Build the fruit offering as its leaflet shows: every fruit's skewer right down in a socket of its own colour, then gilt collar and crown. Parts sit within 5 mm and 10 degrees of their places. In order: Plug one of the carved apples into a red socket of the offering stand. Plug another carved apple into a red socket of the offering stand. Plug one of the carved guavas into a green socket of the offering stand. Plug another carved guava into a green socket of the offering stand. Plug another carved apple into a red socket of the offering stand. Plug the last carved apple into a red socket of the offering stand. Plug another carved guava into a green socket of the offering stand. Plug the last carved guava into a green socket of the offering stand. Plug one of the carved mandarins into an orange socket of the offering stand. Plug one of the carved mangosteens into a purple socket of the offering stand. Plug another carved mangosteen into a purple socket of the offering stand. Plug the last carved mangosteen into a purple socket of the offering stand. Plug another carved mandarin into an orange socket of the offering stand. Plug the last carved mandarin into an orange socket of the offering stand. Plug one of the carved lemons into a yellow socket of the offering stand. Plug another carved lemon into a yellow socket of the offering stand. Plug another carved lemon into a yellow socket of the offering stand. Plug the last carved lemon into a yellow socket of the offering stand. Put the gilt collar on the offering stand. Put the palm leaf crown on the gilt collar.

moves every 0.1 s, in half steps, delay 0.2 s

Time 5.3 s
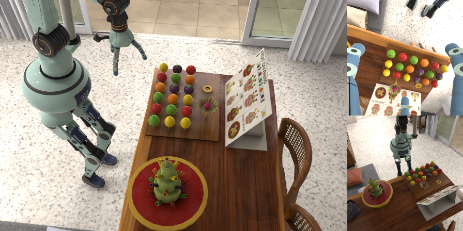C550 R451709502500600500531500595142t500418647i571541647m429541647e375619535

hold
B502498504
B507494513
B515489526
B523484538
B530479550
B536475559
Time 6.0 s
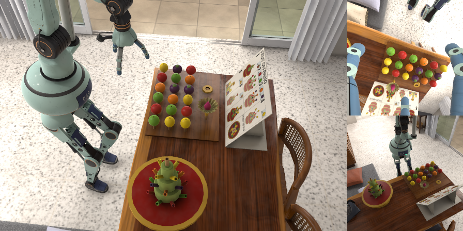C550 R457709502500600500525500597142t500418647i571541647m429541647e379619529

B540473567
B543471572
B545470575
B546470576
B545470575
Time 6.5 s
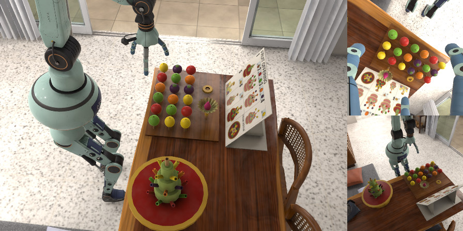C550 R480709505500600500499500600142t500418647i571541647m429541647e398619512

B543471571
B539474564
B533477556
B527481546
B520486535
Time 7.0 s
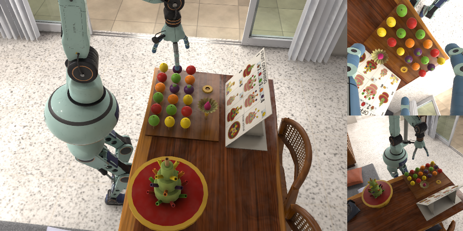C550 R503710513500600500474500597142t500418647i571541647m429541647e421619499

B513491523
B506496510
hold
hold
hold
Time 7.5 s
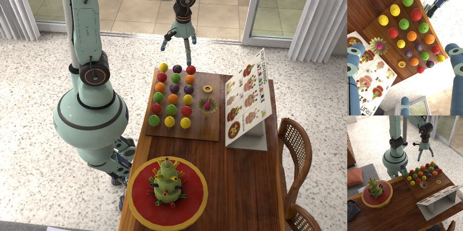C550 R509710517500600500467500594142t500418647i571541647m429541647e428619497

hold
hold
hold
hold
R502514517498504499500t500511500i491495500m509495500
R505530535500510497500t500512500i490494500m510494500
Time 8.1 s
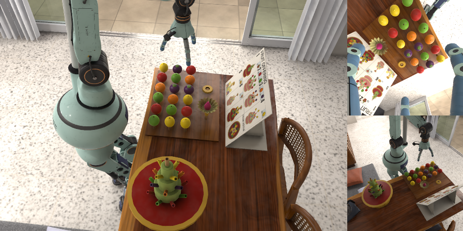C550 R508709517500600500467500594142t500418647i571541647m429541647e428619497

R509550559499524492500t500511500i491495500m509495500
R510566573497536487500t500507499i491495499m509495499
R510574580498546483500t500506500i491495500m509495500
R510574580501552480500t500505500i491495500m509495500
R508572579502554478500t500506500i490494500m510494500
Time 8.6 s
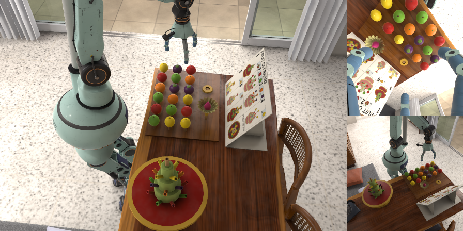C550 R510722531506600497487504599117t500433647i557533647m443533647e436620501

R506570572505554478500t500507500i490494500m510494500
R508574573508554478500t500508500i490494500m510494500
R508580576508552478500t500508500i490494500m510494500
R510584580508550478500t500508500i491495500m509495500
R510588586510546478500t500508500i496498500m504498500
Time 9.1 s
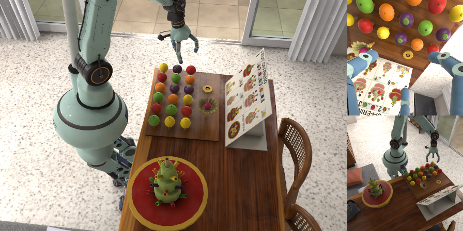C550 R513741551523597492537499593088t500443647i543525647m457525647e449626514

R512590587511540480500t500508500i497498500m503498500
R513586580509534482500t500502500
R511572563509524486500t500508499i487492497m513492497
R509552543506514492500t500505500i499500500m501499500
R508532522504508495500t500505500i501501500m499501500
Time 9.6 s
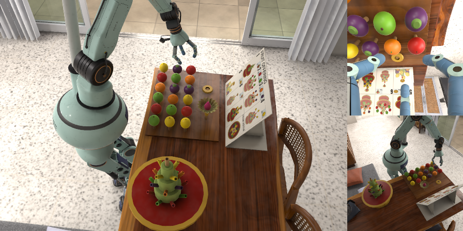C550 R515765573535593487568484572071t500453647i536521647m464521647e461640537

R505516507t500502500
R503506500
hold
hold
hold
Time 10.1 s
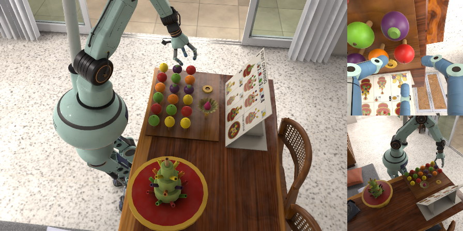C550 R517771577537592488571481568065t500459646i535520646m465520646e464644541

R501514498
R505530497
R513542493
R519548492
R518548494
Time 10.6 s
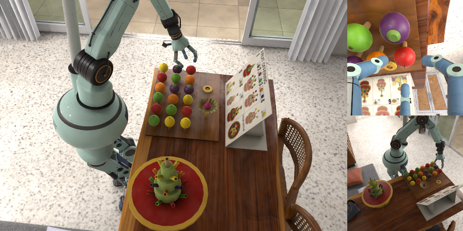C550 R518776576537592488571481568065t500459646i535520646m465520646e466647543

R517540495
R512532494
R508522496
R504512498
hold
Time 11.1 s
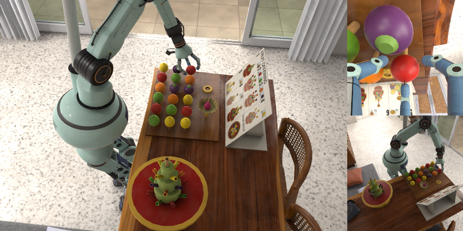C550 R522787574537592488571481568065t500459646i535520646m465520646e472654546

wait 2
Rt500511500i490494500m510494500
Rt500512500
Rt500505500i497498500m503498500
Rt500505499i493496498m507496498
Rt500511496i485492494m515491494
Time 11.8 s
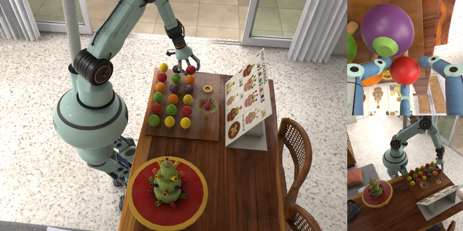C550 R522787574537592488571481568049t500468647i528516647m472516647e472654546

Rt500518493i477487490m522487490
R500490500i479488491
R500476500t500516494m521488491
R500458500
R500444500
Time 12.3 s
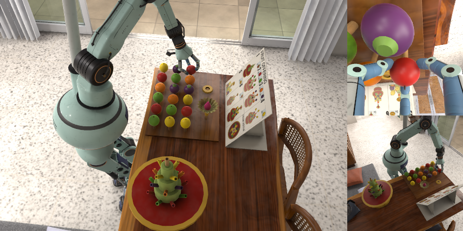C550 R522786574537592488571481568045t500469646i526515646m473515646e471653545

R508442491500502500500
R517452473503508500500
R530454450508518499500
R542444426513528497500
R542434408517534495500
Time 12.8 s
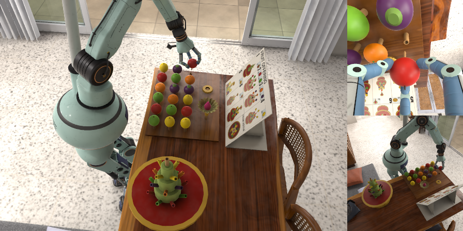C550 R525772571537592488573479565045t500469646i526515646m473515646e468644536

R536432398518540494500
R527434393519542495500
R520436390519542495500
R511440388517540495500
R502444386517538495500
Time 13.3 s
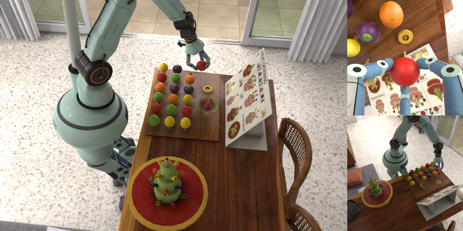C550 R535755545537592491589467531045t500469646i526515646m474515646e461631516

R494446384517538495500
R484450384517536498500
R475454382517536498500
R469458382515534497500
R462464384514534499500
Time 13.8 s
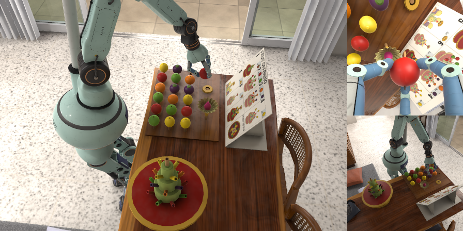C550 R534740513537593494592462492045t500469646i526515646m474515646e446623501

R455468384514534499500
R452474384514532499500
R447478385513530500500
R443482387513530500500
R440486387513532500500
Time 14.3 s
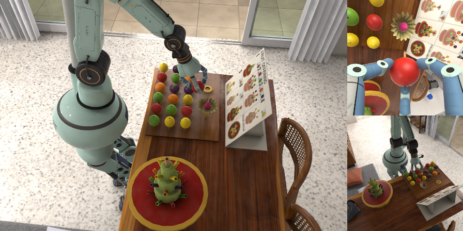C550 R523731482538592496583464459045t500469646i526515646m474515646e430619498

R439490388513530500500
R436494389513530500500
R432498391513530500500
R430502392514530501500
R429506391514530501500
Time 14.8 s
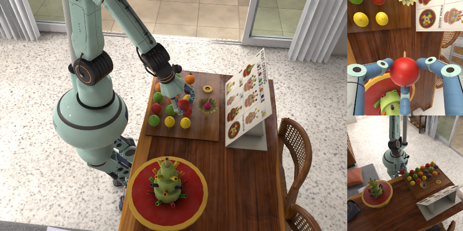C550 R507727451539592498567470432045t500469646i526515646m474515646e429619499

R429512391514530501500
R428516392514532501500m520487491
R428518392514532501500
R428522392516532503500
R428528392516534503500
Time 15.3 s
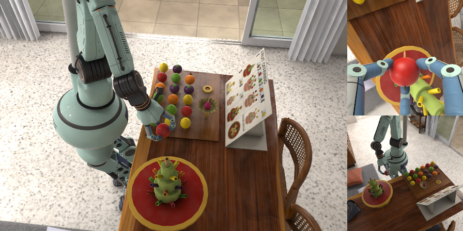C550 R488729422540592501545481412045t500469646i526515646m473515646e436621484

R431536395516536503500
R434542397516536503500
R443552399516534503500
R458564406516530503500
R478568428512524502500
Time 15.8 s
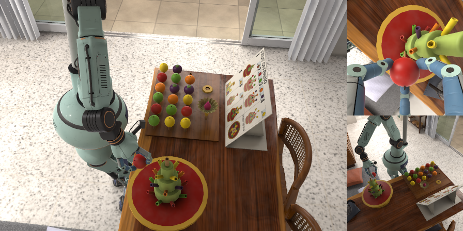C550 R469738393540592502514496401045t500469646i526515646m473515646e437628457

R506562461506514502500
R517546488502506501500
R516526500
R509510502
R504504501
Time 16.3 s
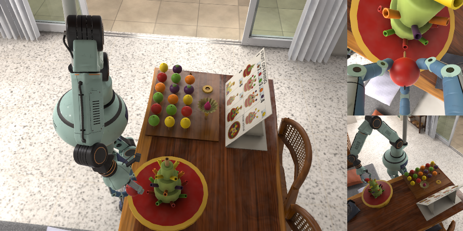C550 R467752380539592504499504400045t500469646i526515646m473515646e438636442

hold
hold
hold
R503508503496504505500
R509514505494504508500
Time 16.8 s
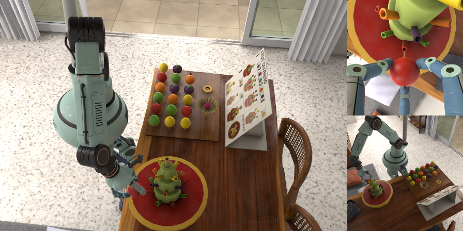C550 R468753381539592503499504400045t500469646i526515646m473515646e439636442

R515518507495502506500i481488492
R518518507
R519520505
R517518504
R515514504
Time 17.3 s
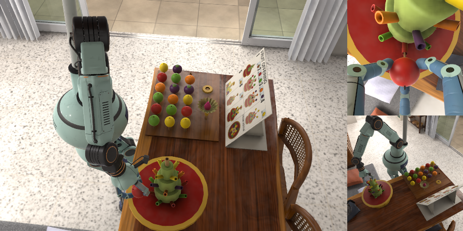C550 R472758382536593500497501400045t500469646i526515646m473515646e442637443

R510510503
R506508502
R504506501
hold
hold
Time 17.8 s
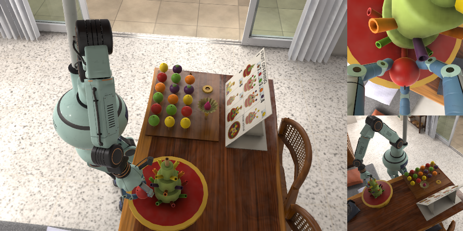C550 R474761383536593499497501400045t500469646i526515646m473515646e443638442

Rt500508498i490494497m511493497
Rt500499500i499500500m501500500
Rt500498500i502501500m498501500
Rt500496500i504502500m497502500
R502502501t500493500i507504500m494503500
Ri507504500m494504500
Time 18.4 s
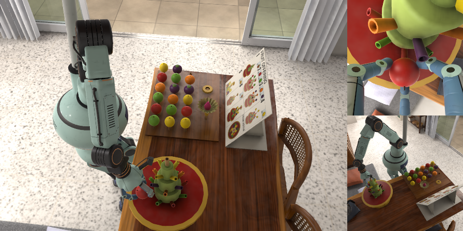C550 R475761383536593500497501400050t500467646i528516646m471516646e444638442

Rm496503500
hold
R497492500
R492478501
R483452502
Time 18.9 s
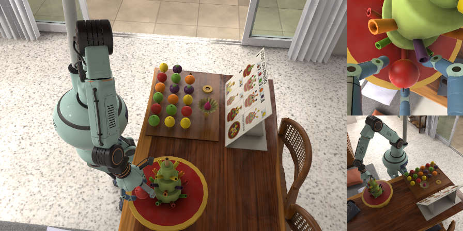C550 R474760383536593500497501400063t500461646i534520646m465520646e443638442

R473422504
R478404521499498502500t500500501i500500501
R493396543496496502500
R518406566494494501500
R542428588492490501500
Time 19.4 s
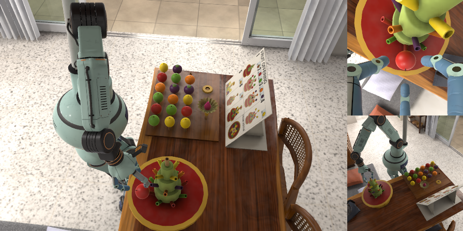C550 R470740387535593498498499400064t500460647i535520647m465520646e438628457

R562454599489488501500
R571472604486486501500
R573484603486486501500
R578492604485486503500
R576500603485486503500
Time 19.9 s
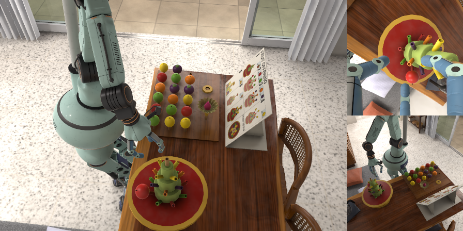C550 R486727413535593490509486401063t500461647i535520647m465520646e436620486

R575504605486486501500
R572506605487486503500
R571510609487486503500
R567514611486486501500
R563516613485484503500
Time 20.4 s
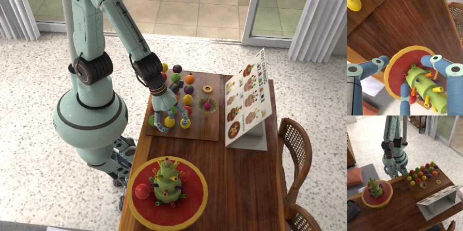C550 R505728441533592481522473406063t500461647i535520647m465520646e430619498

R557520613486484504500
R551522618486484504500
R543526622483484505500
R533528625483484505500
R520532624485484506500
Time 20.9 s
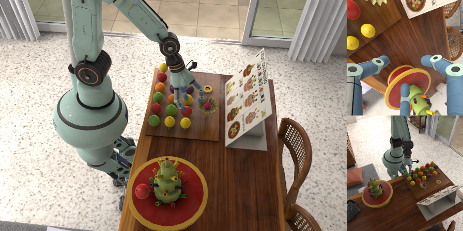C550 R519733473533590471536460416063t500461647i535520647m465520646e433620498

R507534624485484506500
R495534624484486507500
R483538623484486507500
R473540619485484509500
R462542616485486509500
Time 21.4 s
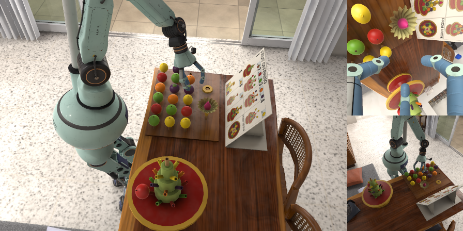C550 R519742506532586461550450429063t500461647i535520647m465520646e446623505

R454544614484486510500
R446544611484486510500
R442546607486488511500
R437548603486488511500
R434550601486488511500
